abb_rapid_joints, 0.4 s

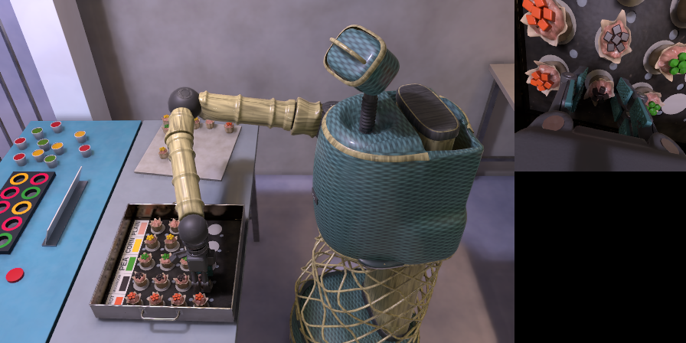R joints 102 16 74 110 97 74 -75, 596 138 32, 0 1 -100, -24 -97 -1, 52. Torso joints 546. Base. Camera 530 1080 1261, -10 -75 -65, -98 18 -5
MoveAbsJ [101.8,15.6,73.9,109.6,96.7,73.7,-74.7], vmax, fine, tool0;
g_MoveTo 51.9;
Set_torso [545.9];
Set_base [0.0,0.0,0.0];

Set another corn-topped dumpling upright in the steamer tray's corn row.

MoveAbsJ [103.3,16.0,75.1,109.9,98.6,74.8,-75.0], vmax, fine, tool0;
Set_base [-0.1,0.0,0.0];
